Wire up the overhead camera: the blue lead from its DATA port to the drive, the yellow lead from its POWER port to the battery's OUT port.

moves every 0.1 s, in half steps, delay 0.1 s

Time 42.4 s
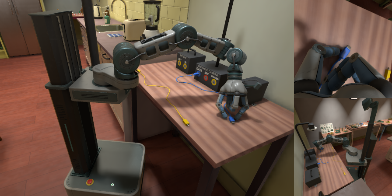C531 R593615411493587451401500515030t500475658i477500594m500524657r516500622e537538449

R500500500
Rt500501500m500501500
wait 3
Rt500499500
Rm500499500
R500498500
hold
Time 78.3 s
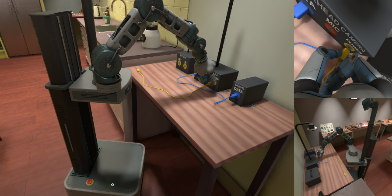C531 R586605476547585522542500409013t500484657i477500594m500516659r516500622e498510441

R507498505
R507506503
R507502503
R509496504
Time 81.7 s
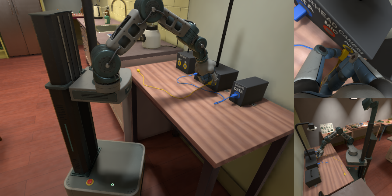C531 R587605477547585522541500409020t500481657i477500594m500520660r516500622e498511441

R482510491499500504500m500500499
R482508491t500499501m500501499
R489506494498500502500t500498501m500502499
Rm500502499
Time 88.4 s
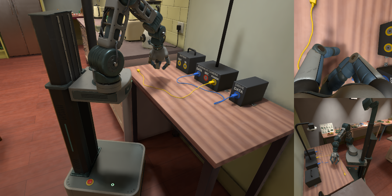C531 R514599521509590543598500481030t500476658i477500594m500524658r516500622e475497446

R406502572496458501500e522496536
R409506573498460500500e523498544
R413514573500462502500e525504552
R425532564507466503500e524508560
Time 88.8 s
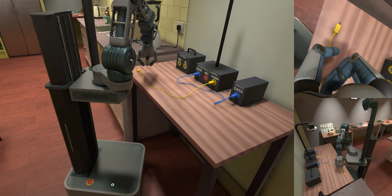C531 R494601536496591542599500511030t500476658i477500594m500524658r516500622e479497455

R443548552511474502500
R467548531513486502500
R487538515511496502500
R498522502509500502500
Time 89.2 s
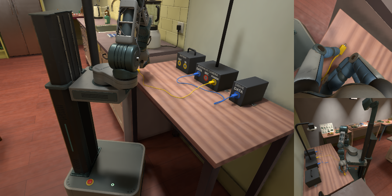C531 R485610544489588547597500523030t500476658i477500594m500524658r516500622e482500466

hold
hold
hold
hold
R498504502500494500500
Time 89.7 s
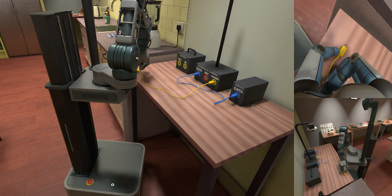C531 R485611544489586549597500523030t500476658i477500594m500524658r516500622e483500466

R497508505500488500500
R499510504
R501510504498496500500
R498512502
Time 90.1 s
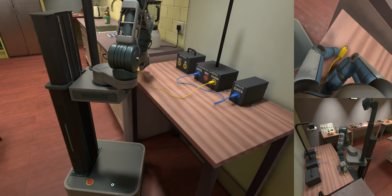C531 R485612545486587548596500528030t500476658i477500594m500524658r516500622e485502469

R498512500500500500500
R500508498
R500508498
R500508500
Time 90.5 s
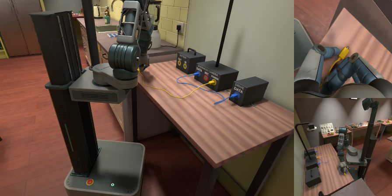C531 R485615545486587548596500529030t500476658i477500594m500524658r516500622e485502470

R500506500
R500500500
hold
Rt500499499m500500499
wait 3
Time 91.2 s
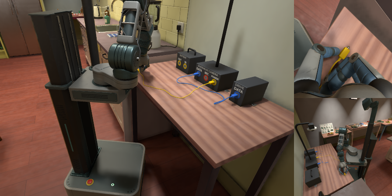C531 R485615545486587548596500529030t500475657i477500594m500524657r516500622e485503471

R500498500t500501500
R500496500t500501501m500500501
hold
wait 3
Rt500508500m500492501
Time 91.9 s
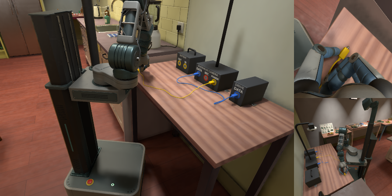C531 R485615545486587548596500529030t500476658i477500594m500524658r516500622e485502470

hold
Rm500491499
hold
Rt500502499m500493498
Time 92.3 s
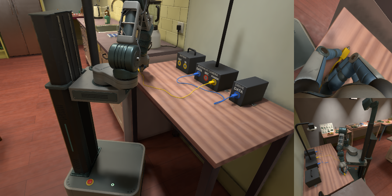C531 R485615545486587548596500529016t500483658i477500594m500517659r516500622e485502470

Rt500504498m500491496
Rt500505498m500489496
Rt500507497m500487494
Rt500508496m500486493
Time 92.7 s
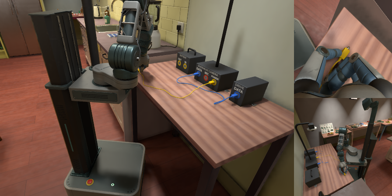C531 R485615545486587548596500529014t500483658i477500594m500515658r516500622e485502470

Rt500509496m500485492
hold
hold
R500486500
R504470499500502500500
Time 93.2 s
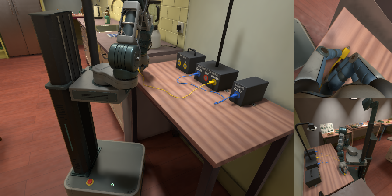C531 R485614545486587548596500529013t500483658i477500594m500515658r516500622e485502470

R516452499500516500500
R533442500500532500500
R547454501500550500500
R560474502500562500500
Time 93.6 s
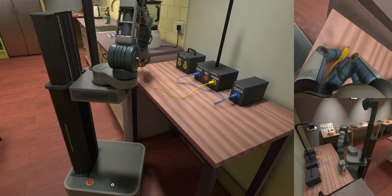C531 R491604545497587550600500506013t500483658i477500594m500515658r516500622e481498462

R566488505500566500500e494494501
R568496505500568500500e503494516
R566500505500568500500e504500528
R566500505500568498500e505504536
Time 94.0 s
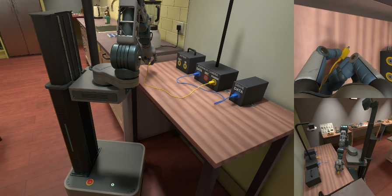C531 R506602546520587545591501458013t500483658i477500594m500515658r516500622e481497464

R569500507500568498500e507508545
R575502509500568498500
R587504515500564498500
R596506520500558498500
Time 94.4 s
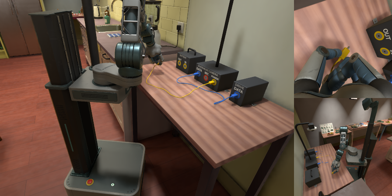C531 R523602547539587530560501420013t500483658i477500594m500515658r516500622e483500475

R595508528500542498500
R584508530500524498500
R562506522500510500500
R540506516
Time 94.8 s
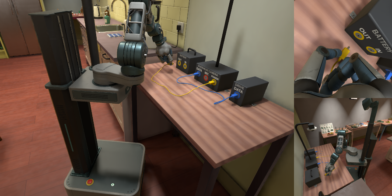C531 R541604553545587521541500409013t500483658i477500594m500515658r516500622e491506486

R518502509
R505500503
hold
R500500498500500498500
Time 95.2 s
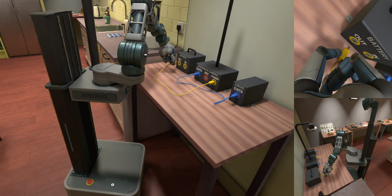C531 R543604554545587521541500409013t500483658i477500594m500515658r516500622e492506487

hold
hold
R507500503
R515502505502500498500
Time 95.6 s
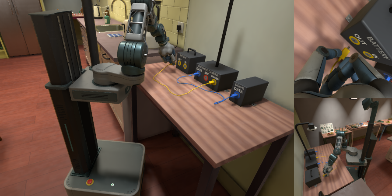C531 R544604554546587521541500409013t500483658i477500594m500515658r516500622e492506487

R518502509503500495500
R518500507
R513500505
R511500504
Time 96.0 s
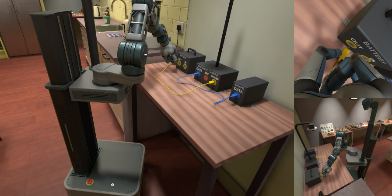C531 R548604555547585522541500409013t500483658i477500594m500515658r516500622e493508489

R507500505
R505500503
R504500501
R504498501
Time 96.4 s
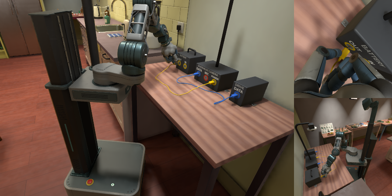C531 R549605556547585522541500409013t500483658i477500594m500515658r516500622e494508489

hold
hold
hold
R502504502
hold
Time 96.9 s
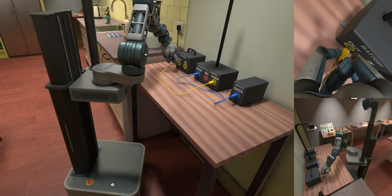C531 R549604556547585522541500409013t500483658i477500594m500514658r516500622e494508490

R504498501
R506494501
R504498501
R504506501
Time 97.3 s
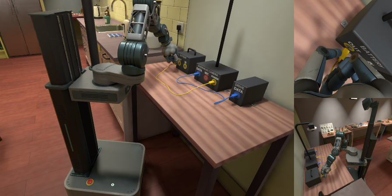C531 R549604556547585522541500409013t500483658i477500594m500514658r516500622e494508489

R505502503
R507496503
R507500503
R504506501
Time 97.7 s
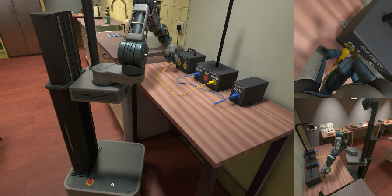C531 R549604556547586522541500409013t500483658i477500594m500514658r516500622e494508490

R504502501t500502499m500499499
R507496503t500503499
R507500503t500505498m500497498
R504506501t500506498m500495498
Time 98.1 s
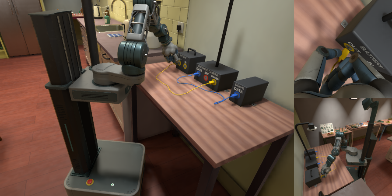C531 R549604557547585522541500409015t500483658i477500594m500516658r516500622e494508490

R506502501t500506498m500492497
R506496501t500506498m500489496
R506500501
R506508501
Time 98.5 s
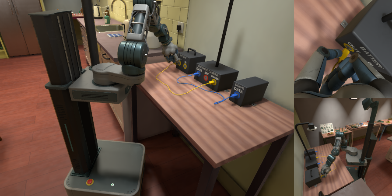C531 R549604557547585522541500409014t500484658i477500594m500516659r516500622e495508490

R506504501
R507496503
hold
R506502501
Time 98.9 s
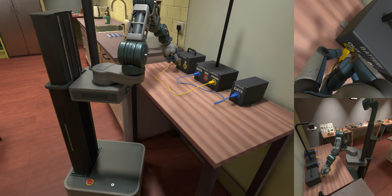C531 R550604557547586522541500409014t500484658i477500594m500516659r516500622e495508490

hold
R506504501
hold
hold
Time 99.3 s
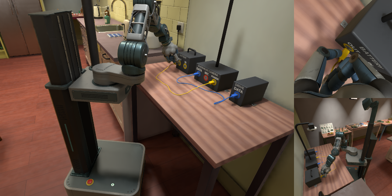C531 R550604557547585522541500409014t500484658i477500594m500516659r516500622e495508490

R504504501
R504506501
R504500501
R506494501
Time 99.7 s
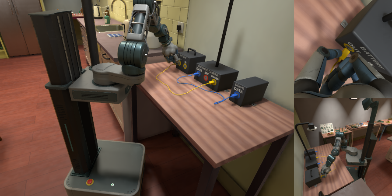C531 R550605557547585522541500409014t500484658i477500594m500516659r516500622e495508490

R504498501
R504506501
R504504501
R506496501
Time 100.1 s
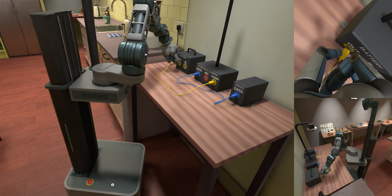C531 R550604557547585522541500409014t500484658i477500594m500516659r516500622e495508490

R504496501
R504502501
hold
hold
